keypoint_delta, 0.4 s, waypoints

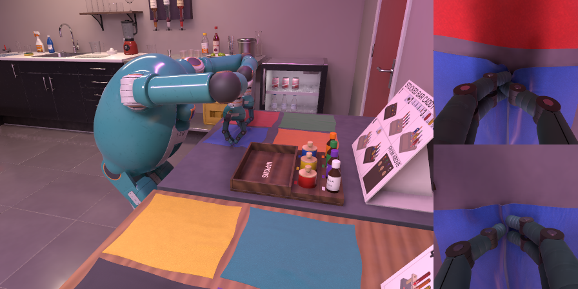R 59 467 1171, -2 100 1, -95 -2 32, 0, tips 0 -8 146, 12 8 148, -12 9 147. L 113 468 1350, -1 100 1, 95 1 -31, 0, tips 0 0 144, 12 -1 146, -12 -1 147. Base. Camera 485, -1 38 92, 100 2 0

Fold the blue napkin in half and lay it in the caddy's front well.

R501501500t500507498i500493498m500492499 L500504500499501500499501500t500476483i500522487m500523486 B500500500
